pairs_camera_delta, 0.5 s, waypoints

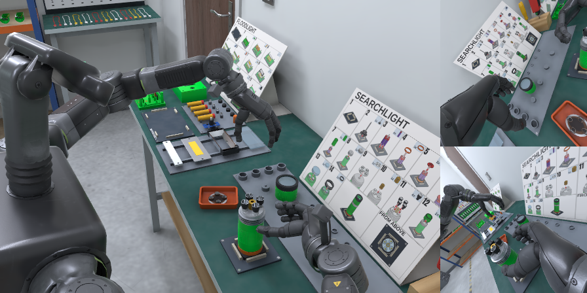R 112 154 900, -77 0 64, 58 -41 71, 68, tips 15 6 124, 21 88 125, 4 89 125, -13 89 122, -28 91 109. L 93 -18 1122, 0 85 52, -97 -14 22, 70, tips 15 -5 124, 21 -89 126, 4 -89 126, -13 -90 122, -27 -88 109. Base. Camera 1533, 0 -85 -53

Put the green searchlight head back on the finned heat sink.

R: position x=-36 y=-1 z=+27 rotation rx=+3.8 ry=-2.6 rz=+1.3 grip=-1 thumb thumb_x=+0 thumb_y=+0 thumb_z=+0 index index_x=+0 index_y=+0 index_z=+0 middle middle_x=+0 middle_y=+0 middle_z=+0 ring ring_x=+0 ring_y=+0 ring_z=+0 little little_x=+0 little_y=-1 little_z=+0 | L: position x=+88 y=+61 z=-12 rotation rx=+0.3 ry=+2.7 rz=+1.2 grip=+1 thumb thumb_x=+0 thumb_y=+0 thumb_z=+0 index index_x=+0 index_y=+0 index_z=+0 middle middle_x=+0 middle_y=+0 middle_z=+0 ring ring_x=+0 ring_y=+0 ring_z=+0 little little_x=-1 little_y=-4 little_z=-1 | base forward=+0 left=+0 turn_left=+0.0
